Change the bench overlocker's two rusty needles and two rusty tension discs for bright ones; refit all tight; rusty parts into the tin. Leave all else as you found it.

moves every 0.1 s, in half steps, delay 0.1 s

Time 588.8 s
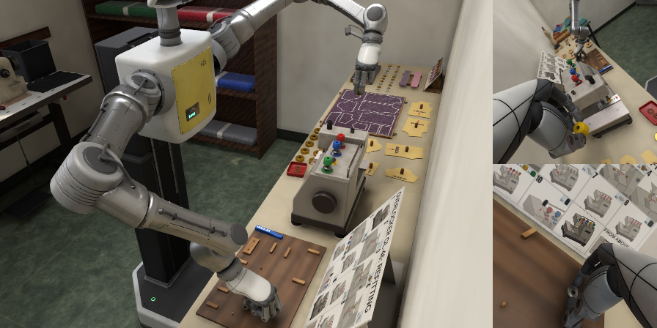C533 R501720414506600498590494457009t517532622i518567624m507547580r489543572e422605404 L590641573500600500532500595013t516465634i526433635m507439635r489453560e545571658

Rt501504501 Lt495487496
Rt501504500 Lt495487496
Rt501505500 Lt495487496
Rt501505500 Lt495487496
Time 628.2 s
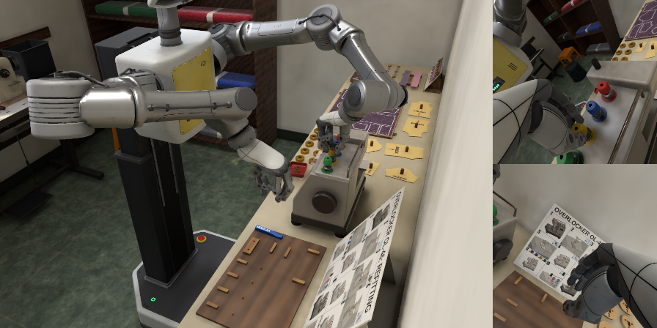C533 R509650447500600500590500457024t515531634i525571635m507571635r489543571e416572412 L556655502500600499537499407013t516465634i526436635m507435635r489453560e551579557

L497496503501610498500t501479493
L497498503501608498500t501480493
L497498505502610499500t501480493
L497496505502610499500t501480493
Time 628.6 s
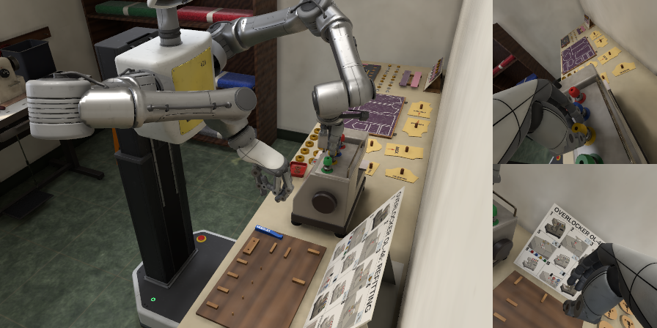C533 R509650447500600500590500457024t515531634i525571635m507571635r489543571e417572412 L555655502500600499457499410013t516464634i526435635m507435635r489453560e547569557

L497496505500610500500t501480493
L497498505500610500500t501480493
L499498504499608498500t501480493
L499498504499608498500t501480493
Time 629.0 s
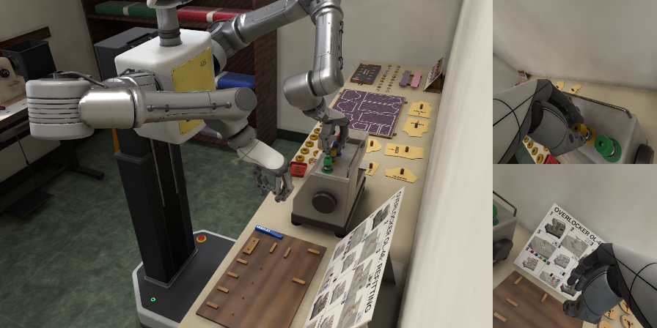C533 R509650447500600500590500457024t515531634i525571635m507571635r489543571e417572412 L555655502500600500405500469013t516464634i526435635m507435635r489453560e550561569

L499498504500610500500t501480493
L499498504498610501500t500480493
L499498504498610501500t500480493
L499498504498606501500t500480493
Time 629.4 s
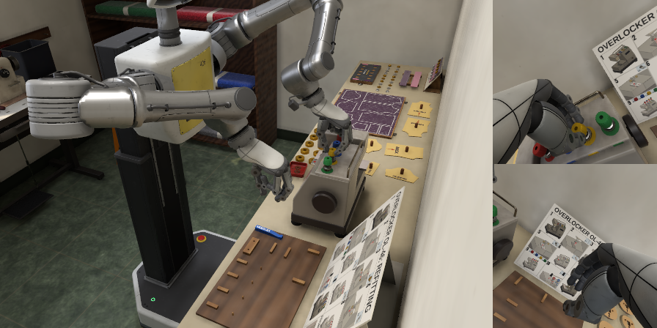C533 R509650447500600500590500457024t515531634i525571635m507571635r489543571e417572412 L555655502500600500412500548013t516464634i526435635m507435635r489453560e557561590

L499498502498594501500t500480493e524530581
L499498502498584501500t500480493m500511495
L499498502498558501500t500480493
Lt500480493
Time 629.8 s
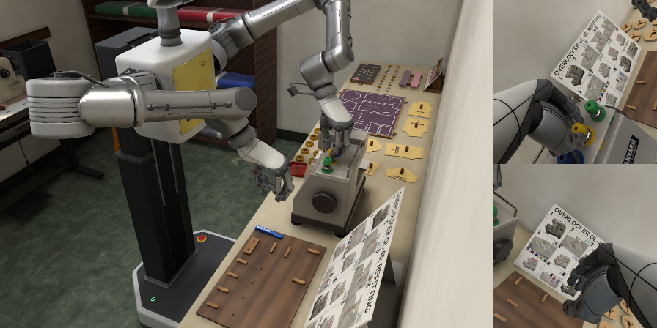C533 R509650447500600500590500457024t515531634i525571635m507571635r489543571e416572412 L555655502500600501460499592013t516464634i526435635m507435635r489453560e561568603

L499498502498504501500t500482494i498508498m499510496
Lt499486496i499506498m499508497
Lt499486496
Lt499486496
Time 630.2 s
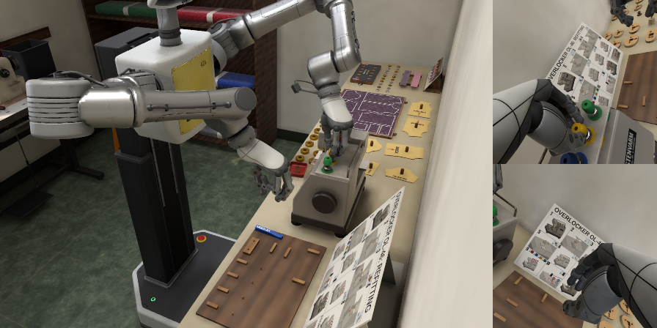C533 R509650447500600500590500457024t515531634i525571635m507571635r489543571e416572412 L555655502500600500465500594013t516465634i526436635m506435635r489453560e561568604

L501498502t499486495
Lt499485495m500507497
L501498502t499484495
Lt499485495
Lt499483495m500508497
Lt499481494i498507498m500508496
Lt499489497i499504499m500505498
Lt500498500i500501500m500501500
Lt500501500i500499500m500499500
hold
Lt500500499i500499500m500499500
Lt500500499i500499500m500498500
Lt500503500i500495500m500495500
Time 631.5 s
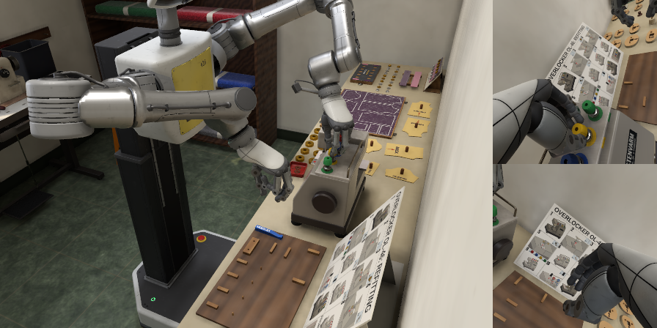C533 R509650447500600500590500457024t515531634i525571635m507571635r489543571e416572412 L555655502500600500465500594018t516468634i526434635m506434636r489453560e561568604

Lt499504500i500493500m500494500r500502504
Li500495500r500501505
Lt500501500r500501506
L499498502500486500500m501500500r500501506
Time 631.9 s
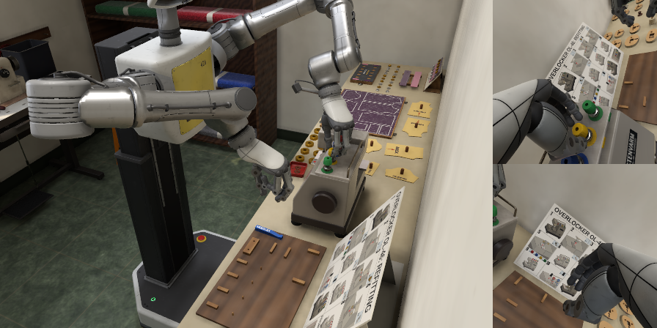C533 R509650447500600500590500457024t515531634i525571635m507571635r489543571e416572412 L555655502500600500465500594027t515471634i526428635m506428636r489454565e561568604

L497494503500452500500r500501505e491482467
L497490503500422500500r500502504
L498488501500404500500
L498486499501396498500e469468401
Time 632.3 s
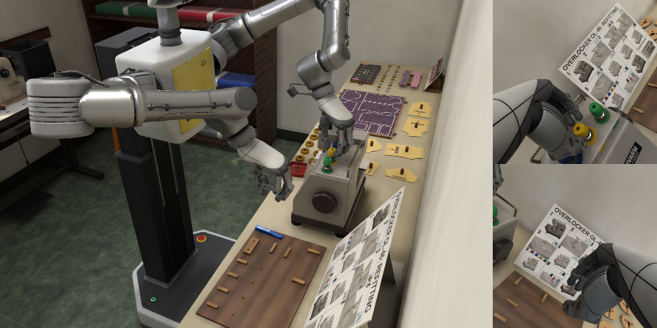C533 R509650447500600500590500457024t515531634i525571635m507571635r489543571e416572412 L555654502498600499424499564026t515471634i526428635m507429635r489456571e558563594

L498490501501392498500r500500501e464476392
L499496502501390498500e467494393
L499498502502390499500
L499498502502392499500
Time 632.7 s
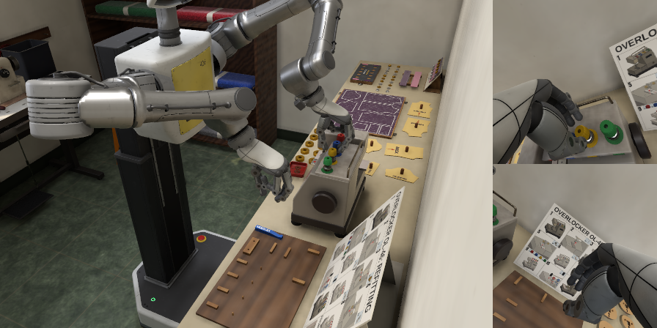C533 R509650447500600500590500457024t515531634i525571635m507571635r489543571e417572412 L556652502499600499401499489026t515471634i526428635m507429635r489456571e551560573

L499500504502392499500
L497500505502392499500e483536430
L497500503502392499500
L497500503502392501500e493544452
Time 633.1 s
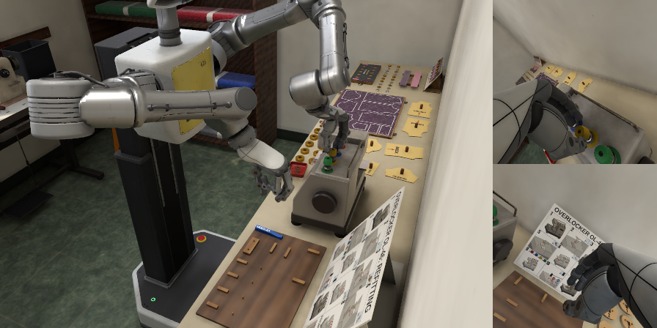C533 R509650447500600500590500457024t515531634i525571635m507571635r489543571e417572412 L556652502500600499440500420026t515471634i526428635m507429635r489456571e548567560

L497500503501392502500e491536461
L499498502500392500500e496532472
L499498502500392500500
L499498502498392501500
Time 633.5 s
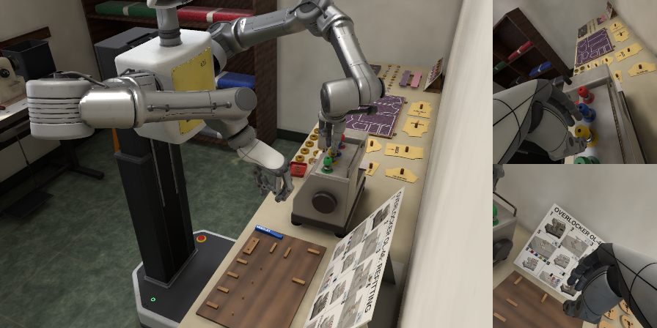C533 R509650447500600500590500457024t515531634i525571635m507571635r489543571e417572412 L555652502501600500516500401026t515471634i526428635m507429635r489456572e548574555

L501500504498392501500e530540525
L501500504499392502500
L499500504499392502500
L497500505498392501500
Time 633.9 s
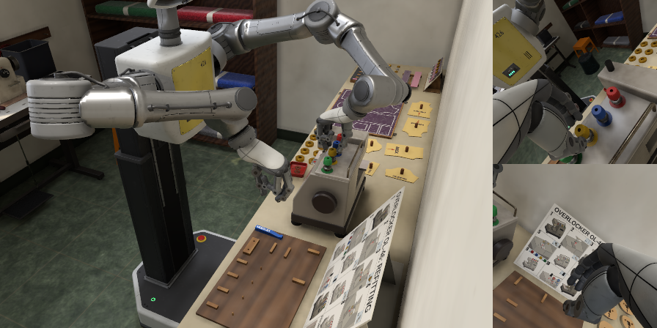C533 R509650447500600500590500457024t515531634i525571635m507571635r489543571e417572412 L556653502501600501583500444026t515471634i526428635m507429635r489456572e555580563

L499498504498390501500
L499498504496392501500
L499498504496392501500
L499498502496392501500
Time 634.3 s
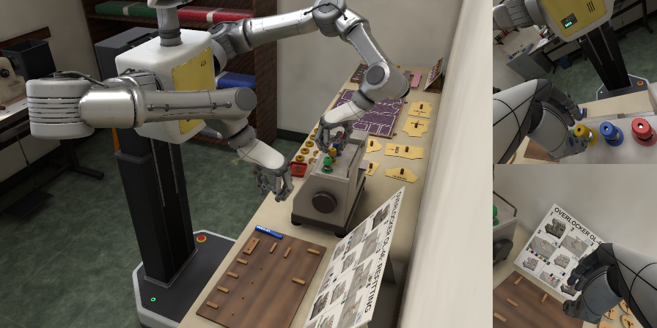C533 R509650447500600500590500457024t515531634i525571635m507571635r489543571e416572412 L556653502501600501598499522026t515471634i526428635m507429635r489456572e562578583

L499500502496392501500
L497504503496390501500
L497506503496390499500e483444561
L497506503496396499500
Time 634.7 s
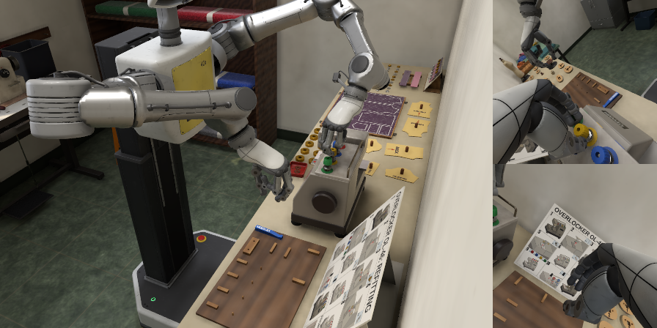C533 R509650447500600500590500457024t515531634i525571635m507571635r489543571e416572412 L556654502500600501551499586026t515471634i526428635m507429635r489456572e561569600

L499502504496434499500
L499500504498474499500
hold
hold
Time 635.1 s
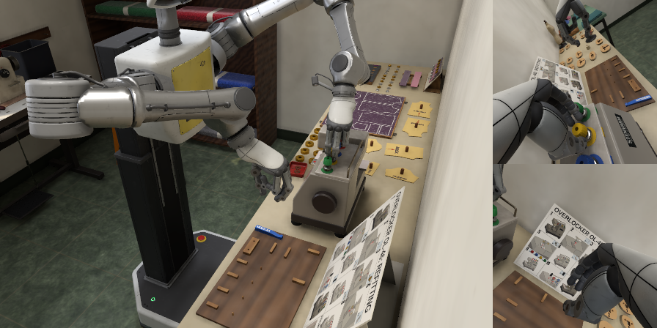C533 R509650447500600500590500457024t515531634i525571635m507571635r489543571e416572412 L556655502500600500523500597026t515471634i526428635m507429635r489456572e558562601

L499498502t500498500i499501500m500502500
Lt501495500i499504500m500505500
Lt501495500m500505500
Lt501495500i500504500m500506500
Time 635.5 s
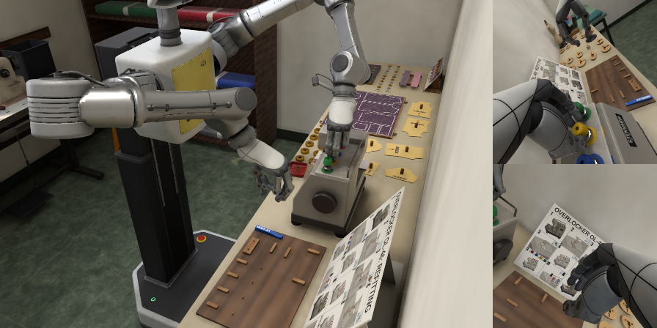C533 R509650447500600500590500457024t515531634i525571635m507571635r489543571e416572412 L556655502500600500523500597020t516467634i525431635m507433636r489456572e558562601

Lt500501500i500504500m500506500
Lt500501500i500504500m500506500
Li500505500m500500499
Lt501493498i500501499m499503498
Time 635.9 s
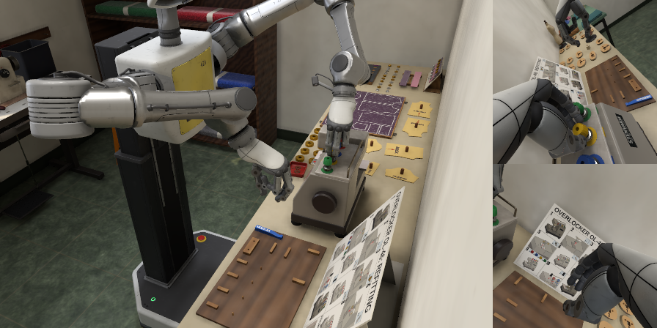C533 R509650447500600500590500457024t515531634i525571635m507571635r489543571e416572412 L556655502500600500523500597017t515469635i525435636m507436636r489456572e558562601

Lt502485496i499503498m499506497r500500497
Lt502483495i499504498m499508497
Lt501485496i499506498r500500497
Lt501486496r500500497
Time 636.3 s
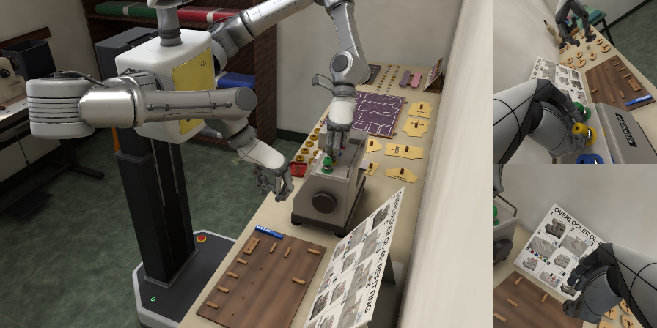C533 R509650447500600500590500457024t515531634i525571635m507571635r489543571e416572412 L556655502500600500523500597014t516465634i525434635m506436635r489456569e558562601

L497498503500506500500t501486496r500500497
L497498503500542500500t501486496r500500497
L499498502500582500500t501485496r500500497
L499498502500602500500t501483495i499507498m500508497r500499497
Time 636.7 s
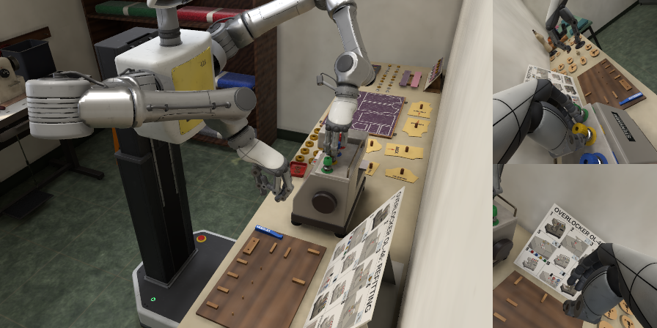C533 R509650447500600500590500457024t515531634i525571635m507571635r489543571e416572412 L556655502501600500552500586014t516465634i525434635m506437635r489456565e562570600

L499498502500608500500t501481494i499509497m500509496r500499497
L499498502500608500500t501481494m500510496r500499497e504550410
L497500503502608499500t501481494i498510497
L497498503502608499500t501482494r500499498
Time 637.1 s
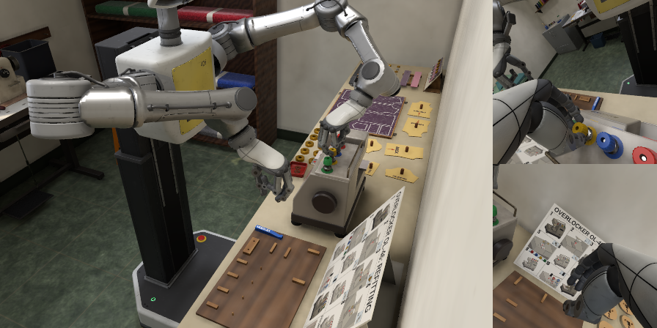C533 R509650447500600500590500457024t515531634i525571635m507571635r489543571e416572412 L556655502500600499598500521013t516465634i526434635m507437636r489455561e563581584

L499498502502608499500t501481493
L499500504502606499500t501481494r499498499e464510398
L499498504501606498500t501481494
L499498504501608496500t501481494
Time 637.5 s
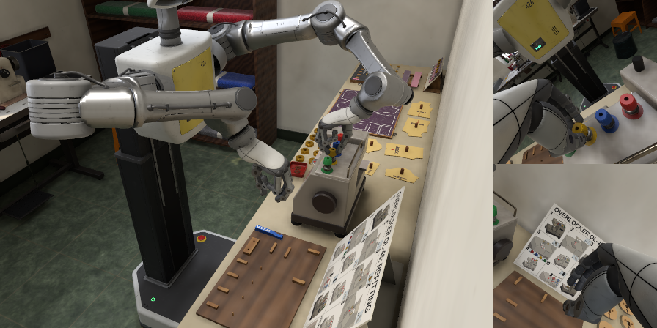C533 R509650447500600500590500457024t515531634i525571635m507571635r489543571e417572412 L555655502499600499583500444013t516465634i525434635m507437636r489453560e557583565

L499498504501608498500t500483494i499509497m500509496
L499498504501610498500t500481494
L501498504501608496500t500481494
L501498504501608496500t500480493e469454479
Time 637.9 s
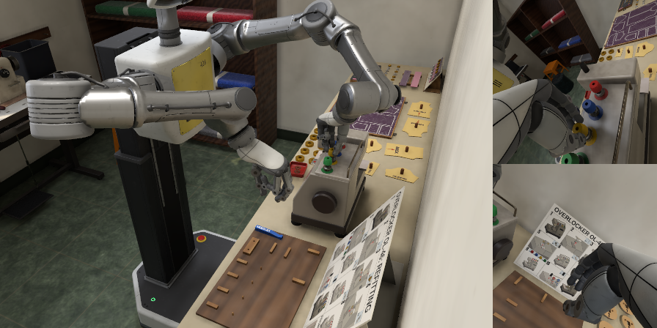C533 R509650447500600500590500457024t515531634i525571635m507571635r489543571e417572412 L555655502499600499516499401014t516465634i525435635m507437636r488453560e550577556

L501498502501608498500t500481493
L501498502500608500500t500480493
L503498503500606500500t500481494
L503498503499606498500t500481494
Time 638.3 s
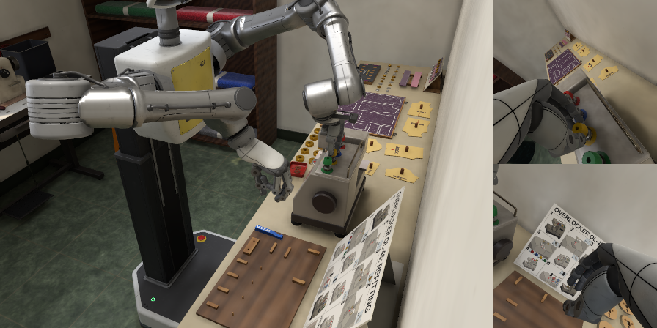C533 R509650447500600500590500457024t515531634i525571635m507571635r489543571e417572412 L555655502499600500439500421014t516465634i525435635m507437636r488453560e547567558

L501498502499608498500t500481494e502456547
L501498502500608500500t500480493
L501498502498606501500t500480493
L501498502498606501500t500480493
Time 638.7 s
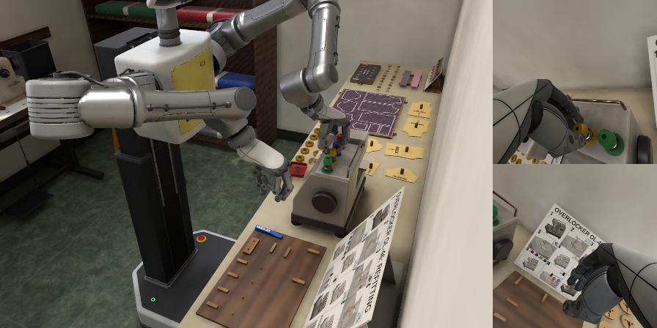C533 R509650447500600500590500457024t515531634i525571635m507571635r489543571e417572412 L555655502500600500401500490014t516466634i525435635m507437635r488453560e549559571

L501498502500606500500t500480493e531494589
L498498501500608500500t500480493
L498498501498606501500t500480493
L499498502499596502500t500480493e528528588
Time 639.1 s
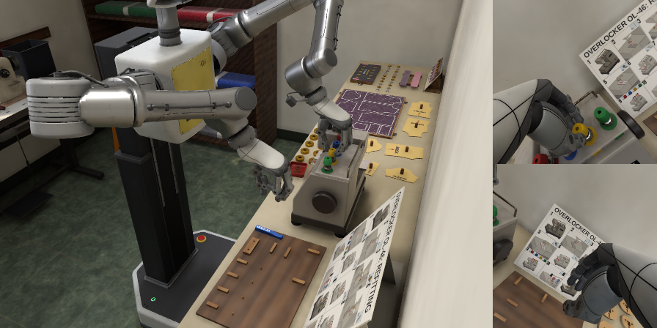C533 R509650447500600500590500457024t515531634i525571635m507571635r489543571e417572412 L556655502500600501424500565014t516466634i525435635m507437636r488453560e556560591

L497500503499586502500t500480493e518522566
L499498502498572501500t500481494
L498498501498540501500t500481494
Lt500481494
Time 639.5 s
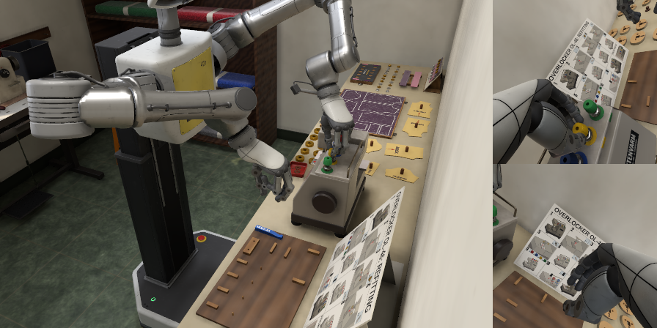C533 R509650447500600500590500457024t515531634i525571635m507571635r489543571e416572412 L556655502501600500465500594014t516465634i526435635m507437636r488453560e559564602

Lt499483494i499508497m499508496
Lt500481494i498509497m499509496
Lt500487496i499506498m500506497
Lt500497500i500501500m500501500
Lt500501500i500499500m500499500
Li500499500m500499500
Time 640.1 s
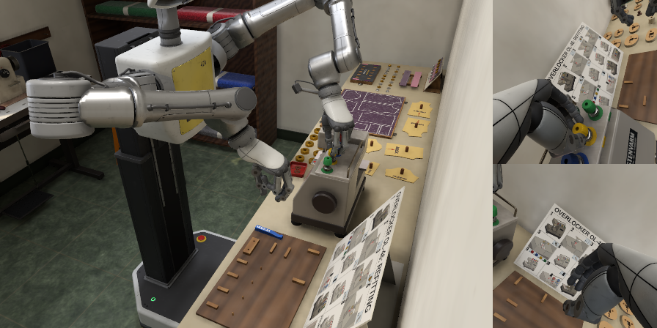C533 R509650447500600500590500457024t515531634i525571635m507571635r489543571e416572412 L556655502500600500465500594017t516468635i526434635m507436636r488453560e559565602

Li500499500m500499500
Lt500500499i500499500m500499500
Lt500503500i500496500m500496500
Lt499504499i500495500m500492499r500502504
Lt499504500i500497500r501503507
Lt500501500m500496500r501502508
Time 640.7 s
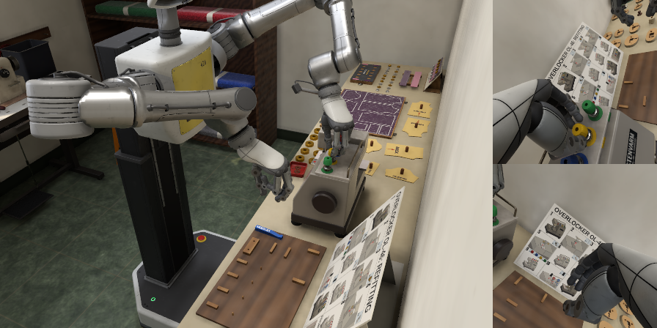C533 R509650447500600500590500457024t515531634i525571635m507571635r489543571e416572412 L555655502500600500465500594025t515471634i526429635m507430635r489454562e559565602

L499498504500490500500r500501506
L499496504500460500500t500498500i500499500m500501500r500501504e494488477
L499492502500434500500m500501500r500501503
L498488501500416500500
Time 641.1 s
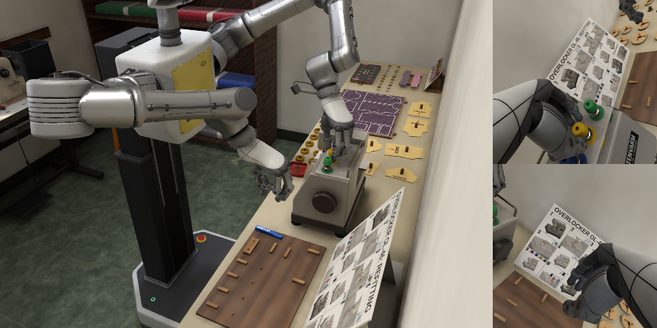C533 R509650447500600500590500457024t515531634i525571635m507571635r489543571e416572412 L556655502499600500447500585026t515471634i526429635m507428635r489457570e558562598

L498486501499400498500
L498490501501392498500
L499494502501392498500
L499498502501392498500e468504399
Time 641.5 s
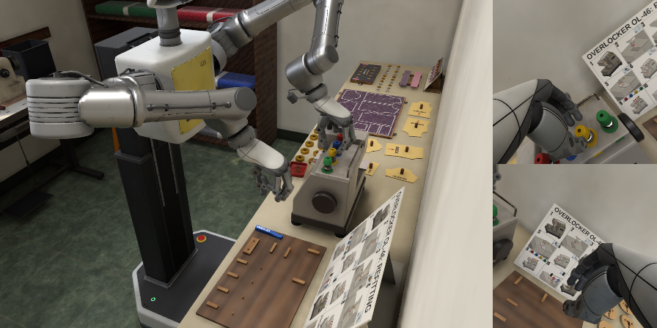C533 R509650447500600500590500457024t515531634i525571635m507571635r489543571e417572412 L555653502499600499404499527026t515470634i526428635m507428635r489457571e552558579

L499498504502390499500
L499498504502390499500e474524414
L499500504502392499500e475526422
L497498503502392499500
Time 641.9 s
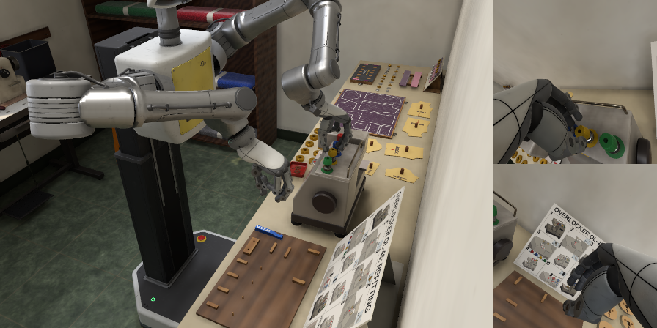C533 R509650447500600500590500457024t515531634i525571635m507571635r489543571e417572412 L556653502500600499414499449026t515470634i526428635m507428635r489457571e546561562

L497498503502390499500
L499500502500392500500
L501500504501392502500
L499500504501392502500e516554489
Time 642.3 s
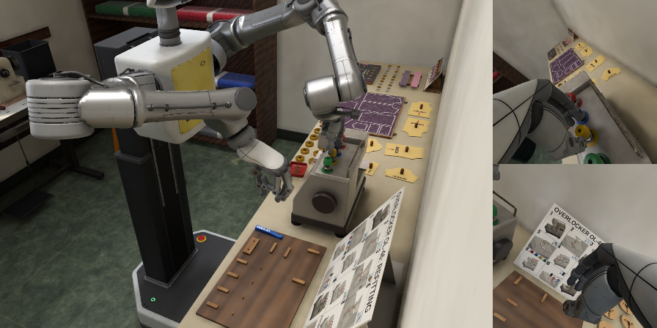C533 R509650447500600500590500457024t515531634i525571635m507571635r489543571e417572412 L555653502501600499478500402026t515470634i526428635m507428635r489457571e547571555

L499500504500392500500
L499500502500392500500
L499500502498392501500
L499500504498392501500e536524550
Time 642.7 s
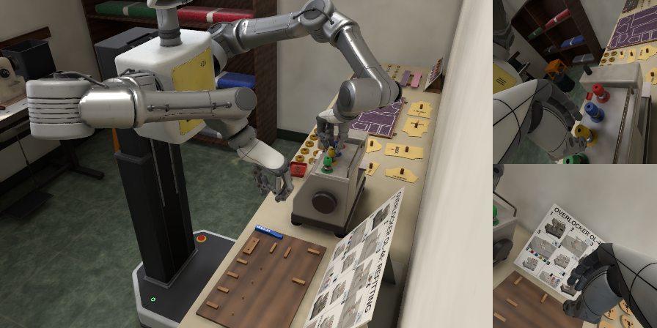C533 R509650447500600500590500457024t515531634i525571635m507571635r489543571e417572412 L555653502501600500556500417026t515470634i526428635m507428635r489457571e553580559

L500498506499392502500
L499498504497392503500
L499498504496392501500
L499498504498392501500
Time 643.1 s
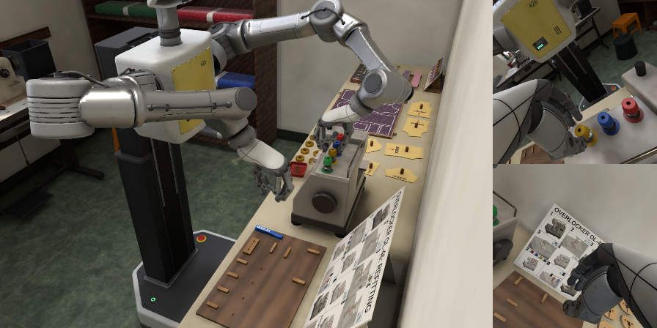C533 R509650447500600500590500457024t515531634i525571635m507571635r489543571e417572412 L555653502501600501599500483026t515470634i526428635m507428635r489457571e561580576

L499498504498390501500
L499500502496390501500
L499502502496390501500
L499506504496392499500
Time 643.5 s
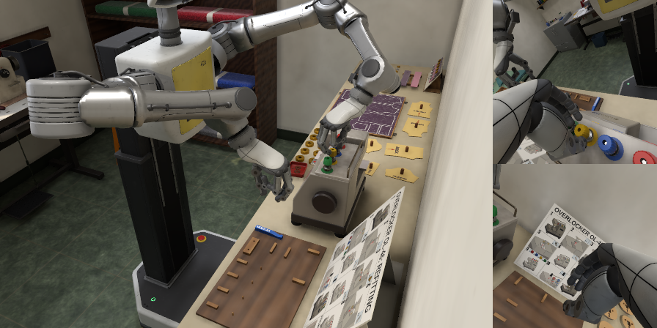C533 R509650447500600500590500457024t515531634i525571635m507571635r489543571e416572412 L556653502500600501580499560026t515470634i526428635m507428635r489457571e563574596

L497508503496392499500
L497504503496416499500
L499500504498458499500
hold
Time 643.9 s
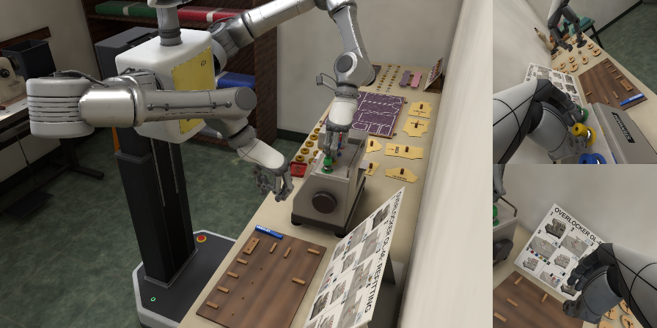C533 R509650447500600500590500457024t515531634i525571635m507571635r489543571e416572412 L555655502500600500524500597026t515470634i526428635m507428635r489457571e558562601

hold
hold
Lt500497500i500502500m500503500
Lt501496500i500504500m500505500
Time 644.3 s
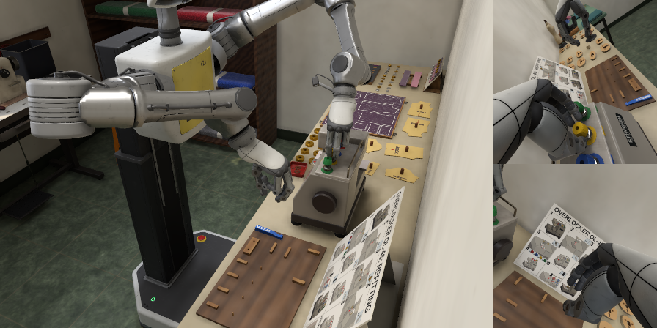C533 R509650447500600500590500457024t515531634i525571635m507571635r489543571e417572412 L556655502500600500523500597026t515470634i526428635m507429635r489457571e558562601

Lm500505500
Lt501497500i500504500m500505500
L499498502t500501500i500504500m500505500
Li500504500m500501500
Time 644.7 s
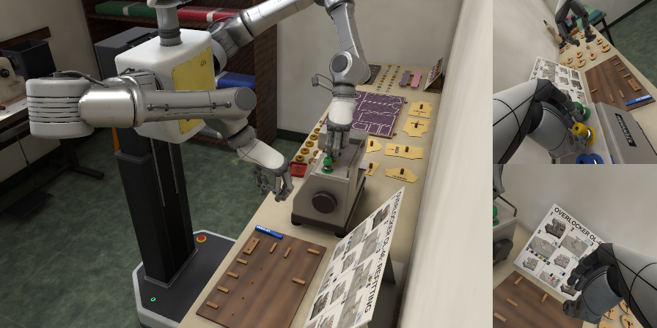C533 R509650447500600500590500457024t515531634i525571635m507571635r489543571e416572412 L556655502500600500523500597018t516467634i526433635m507434636r489457571e558562601

Li500504500
Lt500495499i499501499m500503498
Lt501488497i499504498m500507497r500499498
Lt501488497r500500497
Lt501487497i499506499m499507498r500500497
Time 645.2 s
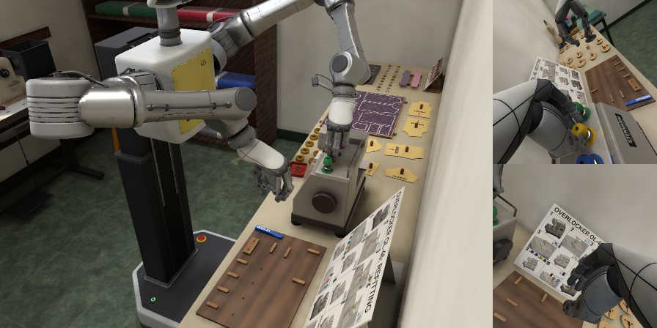C533 R509650447500600500590500457024t515531634i525571635m507571635r489543571e416572412 L556655502500600500523500597015t516466634i526435635m507435635r489456569e558562601

Lt501487496i499506498m499508497r500500497
L499498502500524500500t501487496r500500497
L499500502500568500500t501487496r500500497
L499500502500598500500t501486496i499506498r500499497
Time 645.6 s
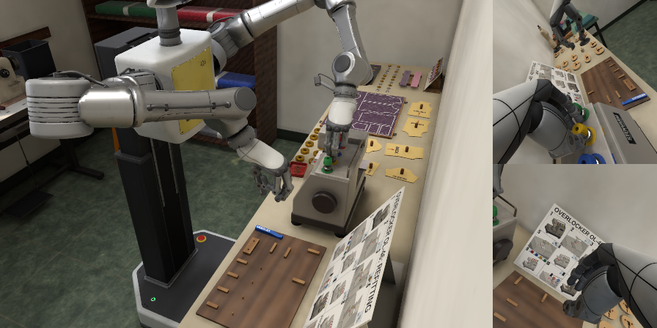C533 R509650447500600500590500457024t515531634i525571635m507571635r489543571e416572412 L556655502501600500545500589015t516466634i525435635m506436635r489456566e561569601

L499498502501606502500t501484496i499507498m500508497r500499497e519566439
L499498502501608502500t501483494i499509497m500509496r500499497
L497498503500608500500t501483494r500499497
L497498503500608500500t501483494
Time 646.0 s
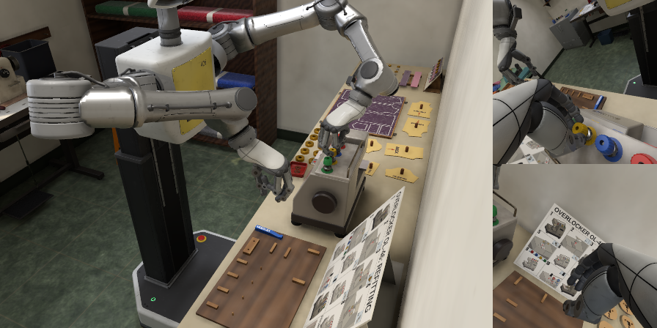C533 R509650447500600500590500457024t515531634i525571635m507571635r489543571e416572412 L556655502500600499596500529014t516465634i526435635m507436635r489455562e564581586

L499498502502608499500t501482494i498509497r500499498
L499498504501608498500t500482494r500499499
L499498504501608498500t500483494e461504403
L499498504503608497500t500483494
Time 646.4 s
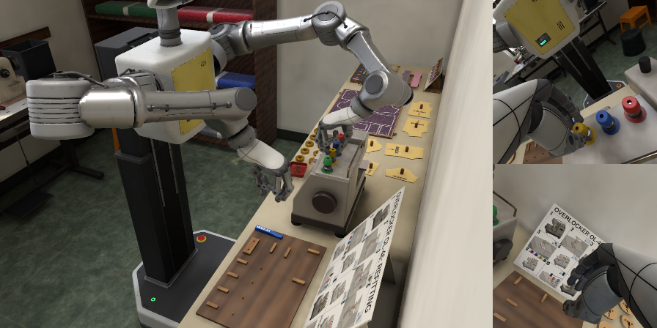C533 R509650447500600500590500457024t515531634i525571635m507571635r489543571e416572412 L555655502499600498587500450014t516465634i525435635m507436635r489454560e558584566

L499498504501606496500t500483494
L499498504501608498500t500483494
L499498504501608498500t500483495
L501496502501608498500t500482494e468458474
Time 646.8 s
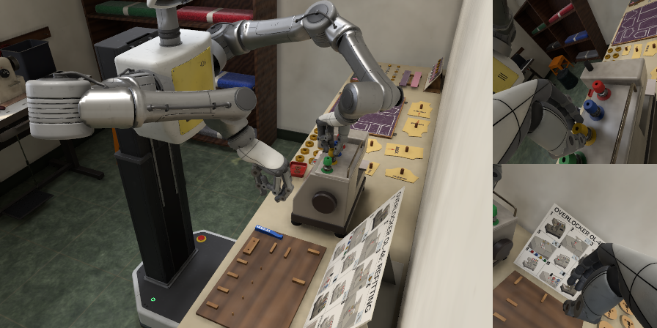C533 R509650447500600500590500457024t515531634i525571635m507571635r489543571e417572412 L555655502499600499524500403014t516466634i525435635m507436635r489454560e551579556

L501498504499608498500t500482494
L501498504499608498500t500482494
L501496502500608500500t500482494e486450516
L501496502500606500500t500482494
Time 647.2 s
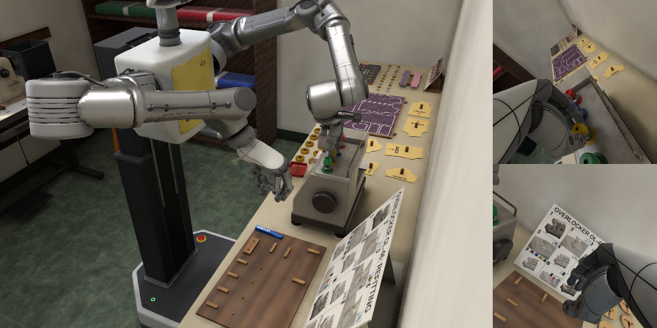C533 R509650447500600500590500457024t515531634i525571635m507571635r489543571e417572412 L555655502499600500445499416014t516466634i525435635m507436635r489454560e547568557

L501496502499606498500t500482494
L501498502499608498500t500482494
L501498502500606500500t500482494
L501496502498606501500t499482494e523478577
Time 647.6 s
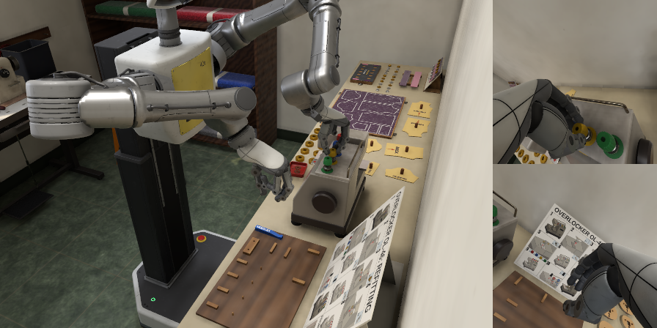C533 R509650447500600500590500457024t515531634i525571635m507571635r489543571e417572412 L555655502500600500402500482014t516466634i525435635m507437635r489454560e549560569

L501498502498606501500t499482494
L499498502500608500500t499482494
L499498502500608500500t499482494
L499498502498600501500t499482494e530524593
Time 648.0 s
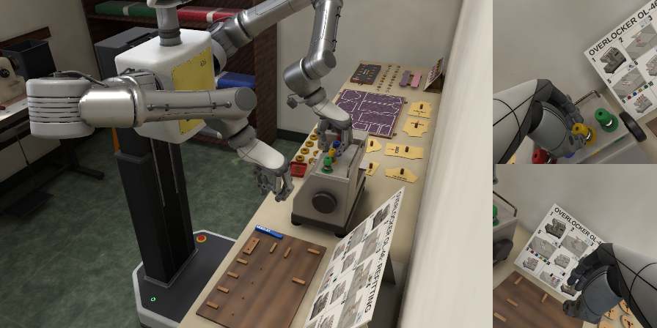C533 R509650447500600500590500457024t515531634i525571635m507571635r489543571e417572412 L556655502500600501419500559014t516466634i525435635m507437635r489454560e556560589

L497498503499590502500t499482494e520522573
L497498503499580502500t499482494
L499498502499552502500t499482494e516526537
Lt499482494i499508497
